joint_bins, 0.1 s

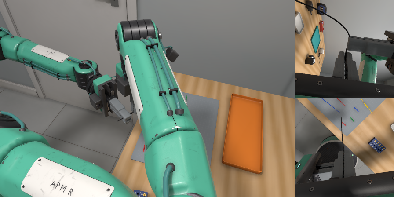R joints 42 109 -26 132 113 -94 66, 322 -450 1024, -3 2 -100, -55 -84 0, 1. L joints 77 -17 -92 81 -11 25 -1, 292 -432 1013, -55 -84 0, 1 0 100, 3. Torso joints 546. Camera -70 -609 1506, 65 21 -73, 32 -95 1

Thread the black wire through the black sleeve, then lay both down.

128 128 128 128 128 128 128 7 128 128 128 128 128 128 128 12 128
